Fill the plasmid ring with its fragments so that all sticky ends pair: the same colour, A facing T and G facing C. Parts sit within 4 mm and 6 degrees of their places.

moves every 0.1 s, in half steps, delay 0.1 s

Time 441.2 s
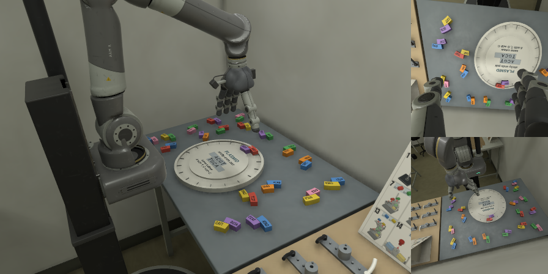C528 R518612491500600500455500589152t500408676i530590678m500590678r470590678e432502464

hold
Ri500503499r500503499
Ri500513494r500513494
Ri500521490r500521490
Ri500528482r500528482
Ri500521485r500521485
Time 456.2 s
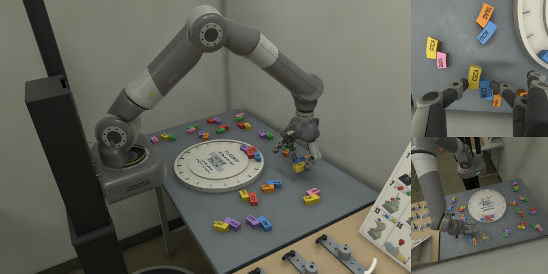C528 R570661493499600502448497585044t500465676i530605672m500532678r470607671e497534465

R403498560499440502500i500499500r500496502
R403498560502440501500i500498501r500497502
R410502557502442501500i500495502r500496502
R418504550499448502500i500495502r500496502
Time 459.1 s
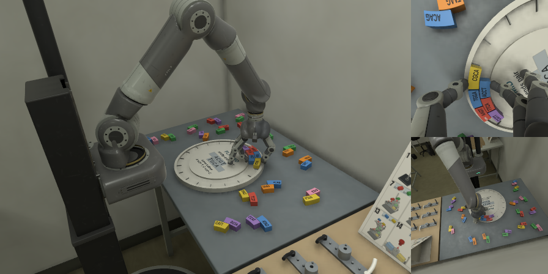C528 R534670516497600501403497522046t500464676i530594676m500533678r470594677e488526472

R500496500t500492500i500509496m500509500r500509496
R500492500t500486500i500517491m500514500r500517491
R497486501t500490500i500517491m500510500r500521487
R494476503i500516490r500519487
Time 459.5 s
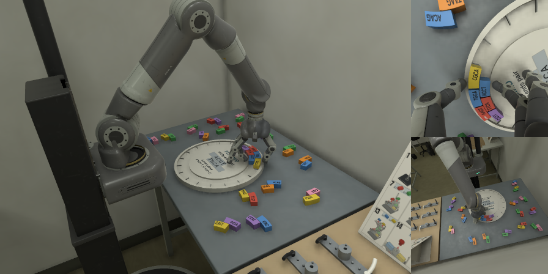C528 R534669516497600501403497522060t500457676i530602673m500541678r470602673e487526472

R489470507498498499500t500498500i500515489r500513490
R474470522498494499500i500512491r500510492
R452472539500488500500i500508493
R432482555500484500500
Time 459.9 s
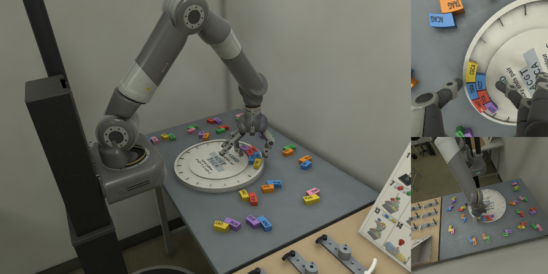C528 R531663518498600501402498520072t500451676i530621661m500546678r470621660e483522472

R416492567500480500500i500503497
R409498575500478500500r500501499
R408500576500478500500
R405500577499476502500
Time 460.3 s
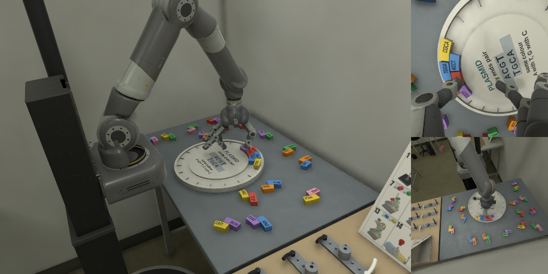C528 R513661532498600500400498506072t500451676i530622660m500546678r470624658e476519478

R406498575501476503500
R406500575502478501500
R406500575500478500500
R406500575500476500500
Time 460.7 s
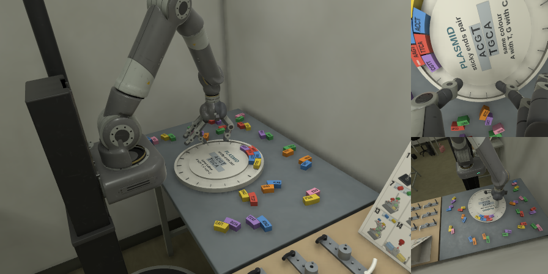C528 R493661549498600500401498488072t500451676i530622659m500546678r470625657e472518487

R408500576502476501500
R406500575502478501500
R405498577502478501500
R406500575500476500500
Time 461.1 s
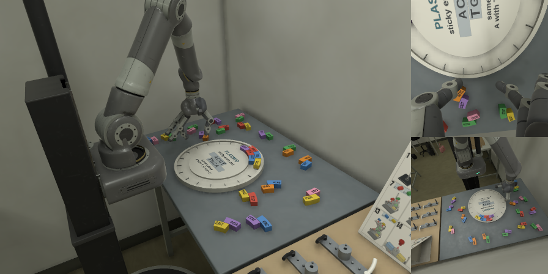C528 R472661566498600499404498471072t500451676i530622659m500546678r470625657e468520498

R407502574499478502500
R410506573502478501500
R416512570502480501500e473526559
R431518557502484501500
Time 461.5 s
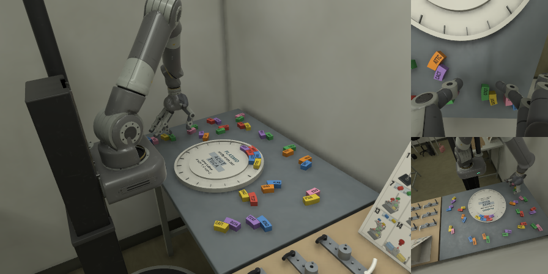C528 R451661582498600499411497455072t500451676i530622659m500546678r470625657e464525511

R445524544502486501500
R466524527500490500500
R482518515
R492510507502498501500
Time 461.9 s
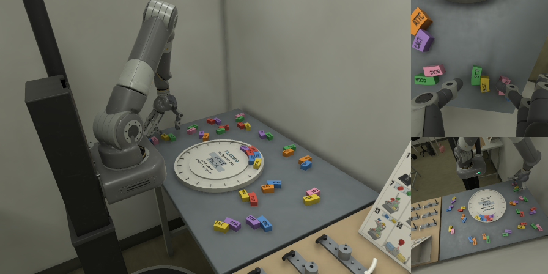C528 R439666592498600498416497445072t500451676i530622659m500546678r470625657e459532522

R496504502
hold
hold
hold
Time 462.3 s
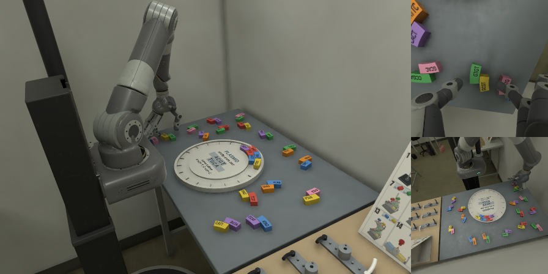C528 R438668593498600498417497445072t500451676i530622659m500546678r470625657e459533523

R501510498t500504500i500502498m500496500
R501520498t500505500m500495500
R500524500t500505500
R500522500t500505500i500503497m500495500
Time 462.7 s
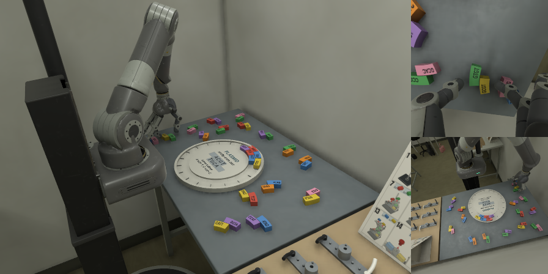C528 R438671593497600498417497445066t500454676i530621660m500543678r470625657e460534524

R501516498t500505500m500495500
R501510498t500505500
Rt500505500m500496500
Rt500505500m500496500
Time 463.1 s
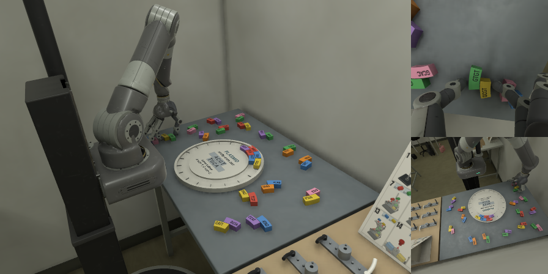C528 R438674593497600499417497445056t500459676i530621661m500538678r470625657e460536526

Rt500505500m500496500
R500498500t500505500m500496500
R500490500t500505500m500496500
R500480500t500505500m500496500
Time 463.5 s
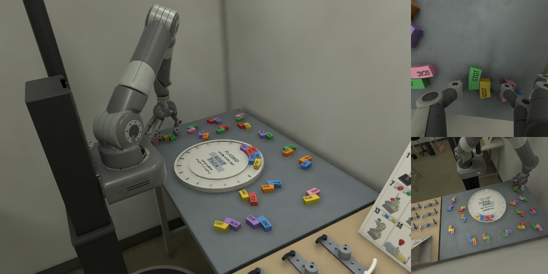C528 R438673593497600499417497445047t500464676i530621661m500534678r470625657e460536526

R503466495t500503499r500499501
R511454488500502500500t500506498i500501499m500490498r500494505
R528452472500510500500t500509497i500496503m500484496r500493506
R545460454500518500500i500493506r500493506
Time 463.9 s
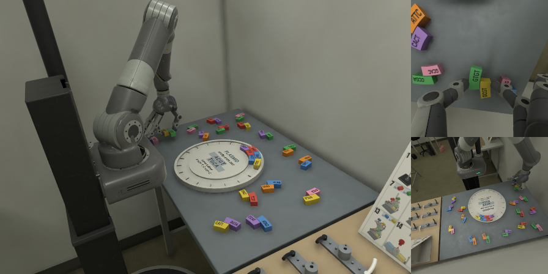C528 R440665591498600499416497446045t500466676i530620661m500534678r470622659e460532522

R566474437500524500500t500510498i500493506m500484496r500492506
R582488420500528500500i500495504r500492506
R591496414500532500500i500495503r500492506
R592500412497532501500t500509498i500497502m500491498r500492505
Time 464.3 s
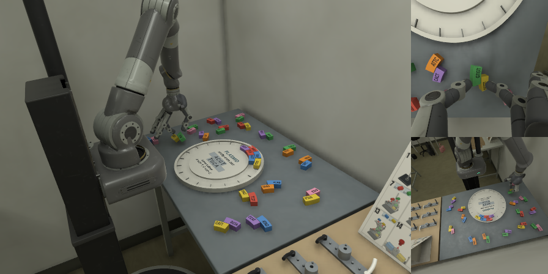C528 R455661576498600500407498463024t500473674i530611668m500521675r470613666e462523508

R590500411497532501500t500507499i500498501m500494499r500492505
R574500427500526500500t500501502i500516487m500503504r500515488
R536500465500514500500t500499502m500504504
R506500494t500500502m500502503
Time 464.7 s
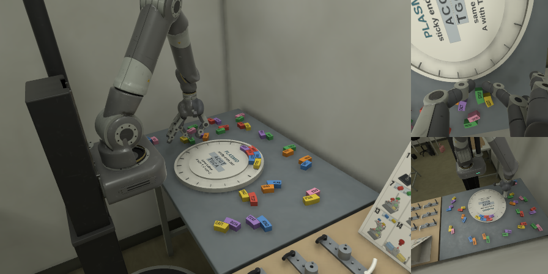C528 R472660559497600501401497484016t500478674i530615665m500517676r470613666e465518495

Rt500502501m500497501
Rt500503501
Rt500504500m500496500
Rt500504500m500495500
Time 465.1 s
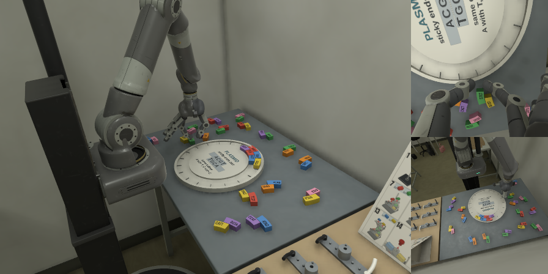C528 R472661560497600500401497484014t500479676i530624657m500516678r470624657e465518495

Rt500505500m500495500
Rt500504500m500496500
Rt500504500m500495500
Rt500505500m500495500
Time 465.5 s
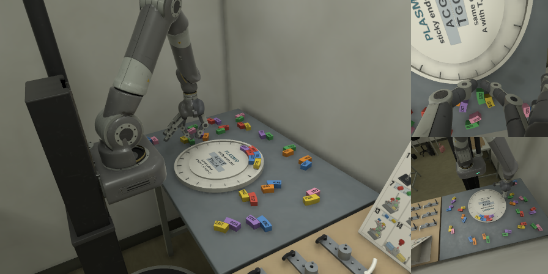C528 R472661560497600500401497484004t500484676i530625657m500511678r470624657e465518495

Rt500495500m500508500
Rt500485500m500518500
Rt500476500m500526500
Rt500472500m500529500
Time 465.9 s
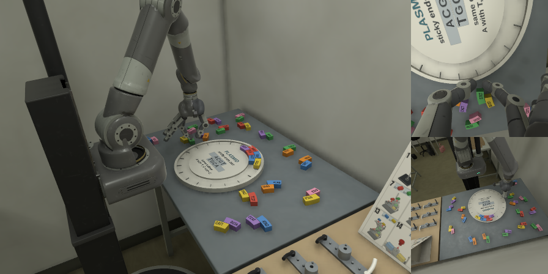C528 R472661560497600500401497484017t500479676i530625657m500519678r470624657e465518495

Rt500476500m500523500
Rm500515500
hold
hold
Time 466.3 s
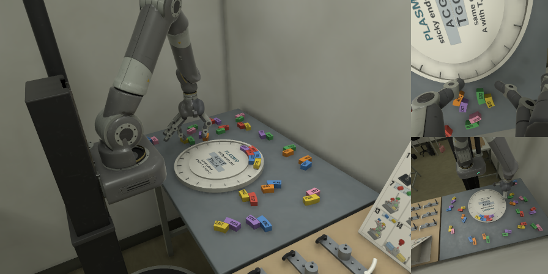C528 R472661560497600500401497484068t500453676i530625657m500545678r470624657e465518495

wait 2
R499500502
R496500507500498500500
R492500518500492500500
R481500542500482500500
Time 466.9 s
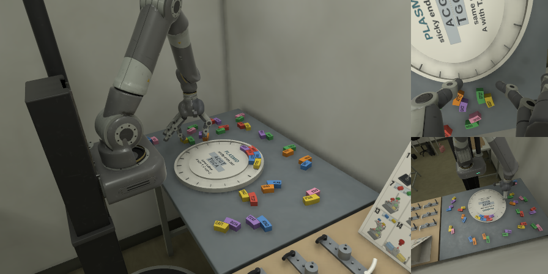C528 R472661560497600500401497484072t500451676i530625657m500546678r470624657e465518495

R470502564500474500500
R467512573500470500500
R470522568500472500500
R477530552500478500500
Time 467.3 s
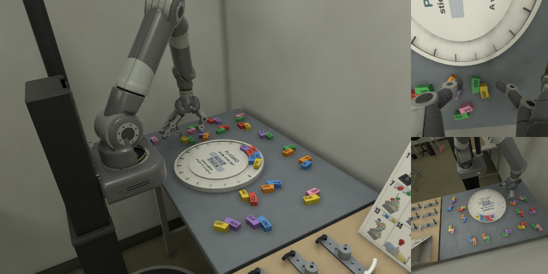C528 R466662573497600499406497466072t500451676i530625657m500546678r470624657e467523503

R484530532501486498500
R492520514
R497508505502498501500
hold
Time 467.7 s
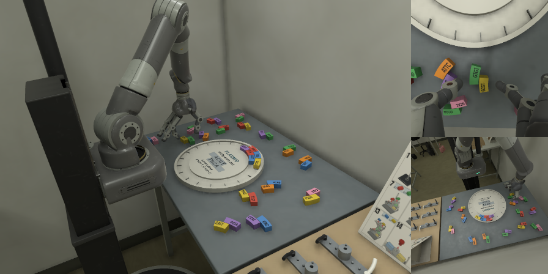C528 R462668581498600498410497456072t500451676i530625657m500546678r470624657e469529512

hold
hold
R500508500t500502500m500498500
R502518501t500505500m500495500
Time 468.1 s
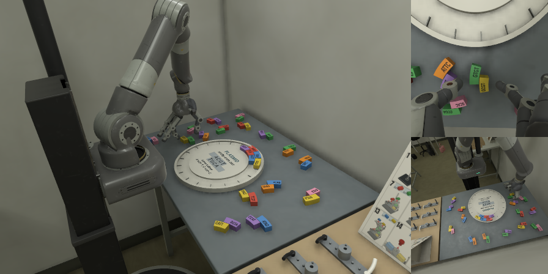C528 R462668581497600499411497455072t500451676i530625657m500546678r470624657e469529512

R501524503
R499522502t500505500m500495500
R500516500t500505500m500495500
R501508498t500505500m500495500
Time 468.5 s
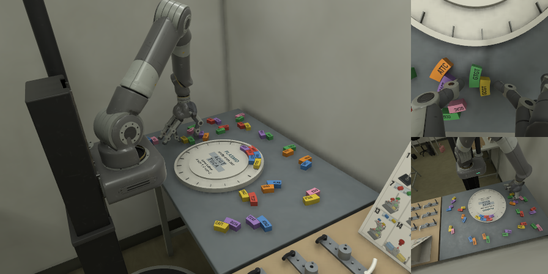C528 R462672581497600499411497455063t500455676i530625657m500542678r470624657e470532514

Rt500505500m500495500
Rt500505500m500495500
R500500500t500505500m500495500
R500498500t500505500m500494500
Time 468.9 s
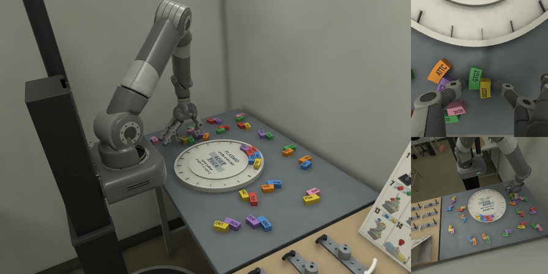C528 R463673581497600499411497455053t500460676i530625657m500537678r470624657e471532515

R500490500t500505500m500495500
R500480500t500501500m500499500
R503466495500502500500t500504499i500499501m500494498r500499501
R510456487500506500500t500507498i500494505m500488496r500493506
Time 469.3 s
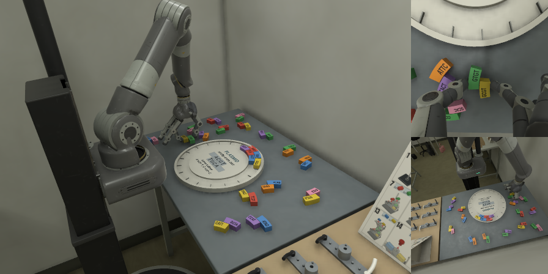C528 R463671581497600499411497455046t500464676i530625657m500533679r470624657e470531514

R527454469500512500500t500510497i500493506m500484495
R542460450500518500500i500492506m500485496r500492506
R562476427500526500500t500510497i500492506m500485496r500492506
R577488410500534500500t500510498i500492506r500492506
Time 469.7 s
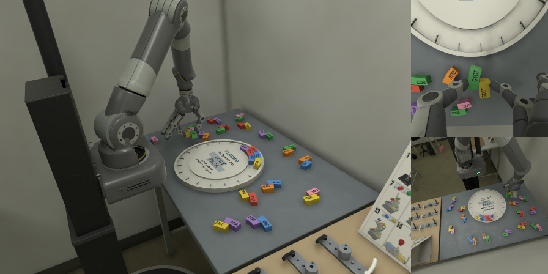C528 R468662575498600500407498463044t500465676i530618662m500532678r470618663e469524504

R585496404499536502500i500492505r500492505
R586500402497536501500i500492505r500492505
R584502401498538499500i500492505r500492505
R584500401500538500500i500492505r500492505
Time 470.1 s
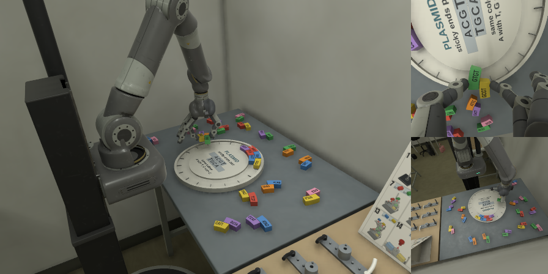C528 R486661554497600500401497489044t500465676i530609668m500532678r470608669e470518490

R584498401500536500500i500492505r500492505
R587500400498536499500i500491504r500493503
R586500402498538499500
R583500403497538501500i500495502r500497501
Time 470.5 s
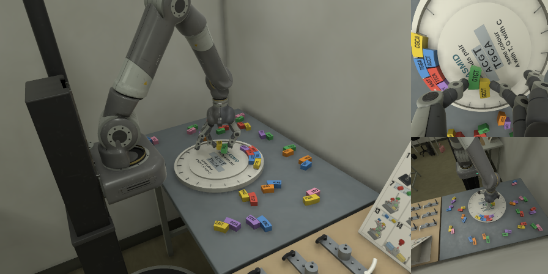C528 R505661532497600501402497518044t500465676i530600674m500532678r470599675e472516478

R579502407498534499500r500497501
R574506415498530499500
R558508432498526499500
R542510450500520500500
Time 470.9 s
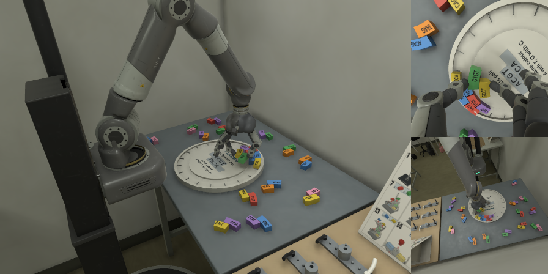C528 R522661512497600501410497543044t500465676i530595676m500532678r470595676e476517469

R527510469500512500500
R514508483498506499500
R507504495
R503502499
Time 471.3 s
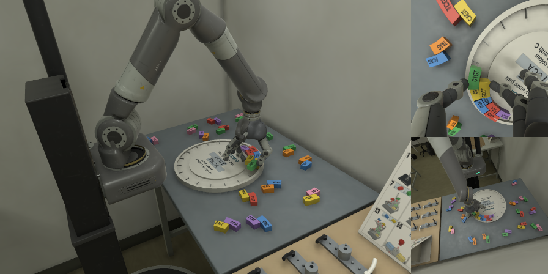C528 R529663504497600502415496552044t500465676i530595676m500532678r470595676e479519466

hold
hold
hold
R497502501
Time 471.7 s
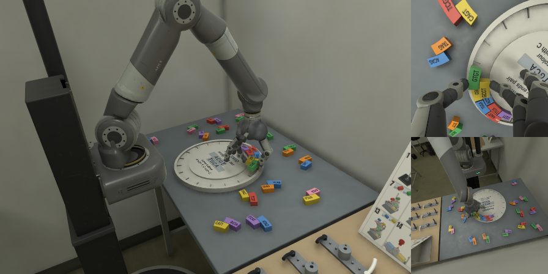C528 R529664504498600501415497552044t500465676i530595676m500532678r470595676e479519467

R495506501
R496514500
R498522499
R500524500e513510510
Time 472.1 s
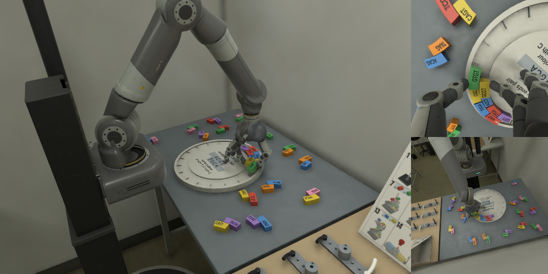C528 R529666504498600501415497552044t500465676i530595676m500532678r470595676e480520467

R500518500e508508509
R500510500e505504503
R500506500e504502500
Re502500501
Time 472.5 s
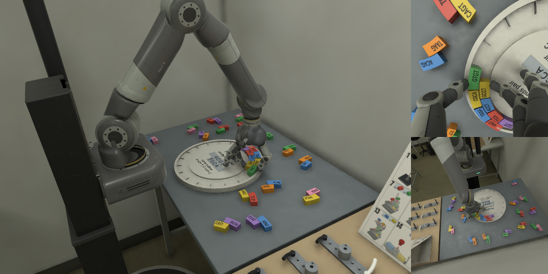C528 R529670504498600501415497552044t500465676i530595676m500532678r470595676e482521469

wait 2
Rt500507498m500489497
R500502500t500503499m500496499
Rt500499500m500501500
Rt500498500m500502500
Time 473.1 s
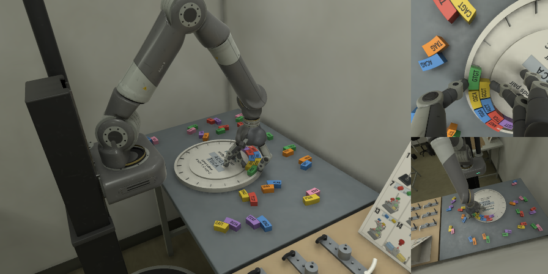C528 R529670504498600501415497552044t500464676i530595676m500532677r470595676e483522469

R498500499t500497500m500503500
R498496499t500496500m500504500
R500492500t500487500i500514493m500514500r500514493
R501486503t500489500i500517491m500512500r500517491
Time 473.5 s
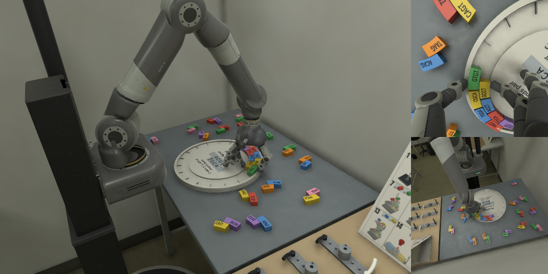C528 R529670504498600501415497552050t500462676i530595676m500535678r470595676e482521469

R501476505500498500500i500521488r500521488
R505468515500496500500i500517488r500518488
R515468538500490500500i500513490r500513490
R523474564500482500500i500508493r500508493
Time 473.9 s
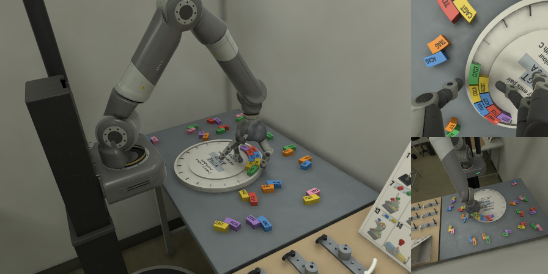C528 R529665505498600501414497551071t500452676i530616664m500546677r470616664e480519468

R533486591500472500500
R543494610500468500500r500503498
R546498621500466500500i500501499
R546500625500464500500i500501499
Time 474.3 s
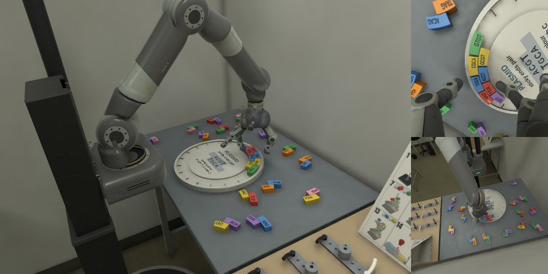C528 R536661524497600501406497534072t500451676i530624658m500547677r470624657e485524475

R546500625501464498500
R547500624501464498500r500502498
R545506618501466498500
R542514612503468499500
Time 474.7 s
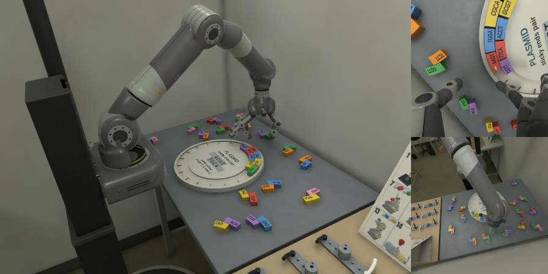C528 R546661552497600499400497507072t500451676i530625657m500547677r470623659e495538489

R536522594503474499500
R528526571502480497500
R519522548502486497500
R512516528501492498500
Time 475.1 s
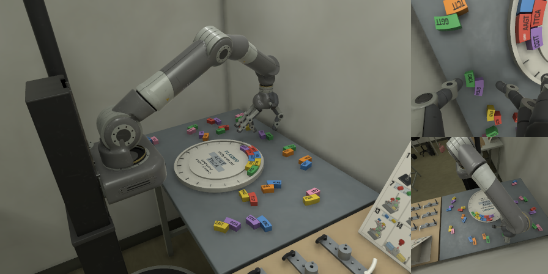C528 R554665573496600499401496486072t500451676i530625657m500547677r470623659e500555503

R507510511501496498500
R502506504
hold
hold
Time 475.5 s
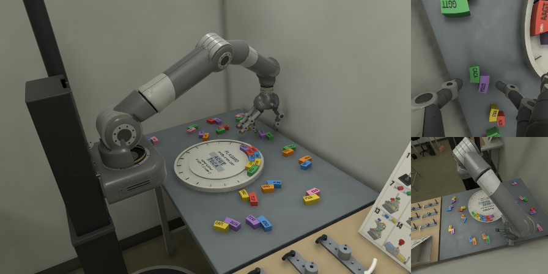C528 R556668576497600499402497482072t500451676i530625657m500547677r470623659e501560506

R501500498
hold
hold
hold
R498510499t500505500m500495500r500502498
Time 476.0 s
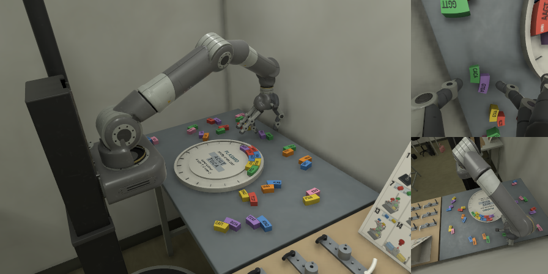C528 R556668576497600500402497482072t500451676i530625657m500547677r470623659e501559506

R498518499
R498524499
R498522499t500505500m500496500
R498516499t500505500m500496500
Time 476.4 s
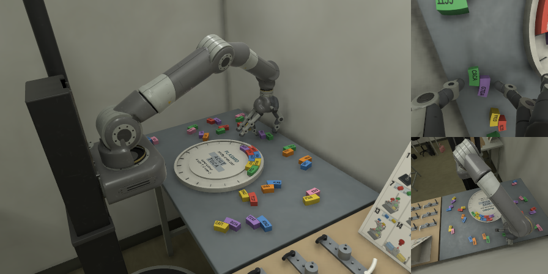C528 R555672576497600499402497482064t500455676i530625657m500542678r470622659e502561506

R500510500t500505500m500496500
Rt500505500m500496500
Rt500505500m500496500
Rt500505500m500496500
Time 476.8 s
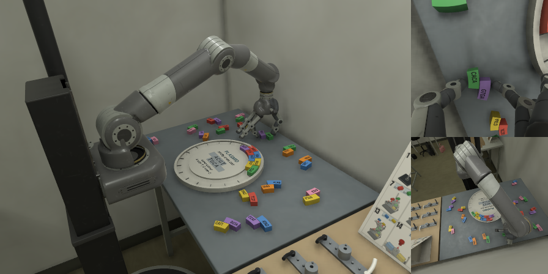C528 R555674576497600499402497482055t500460676i530625657m500538678r470622659e502562506

R500498500t500505500m500496500
R500490500t500505500m500496500
R498480499t500505500m500496500
R498464496500504500500t500501500m500498500r500502498
